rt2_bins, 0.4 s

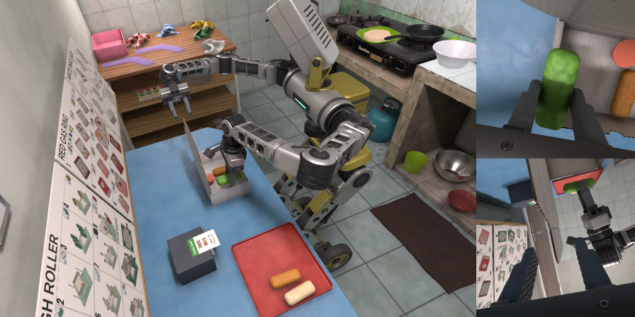R 520 -152 238, 0 94 -35, -100 0 0, 43. L 439 109 110, 17 0 -99, -4 -100 0, 34. Base. Camera 598 783 832, -20 -70 -68, -93 36 -9

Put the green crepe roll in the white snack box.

0 128 128 128 128 128 128 156 121 71 109 129 128 136 181 128 128 128
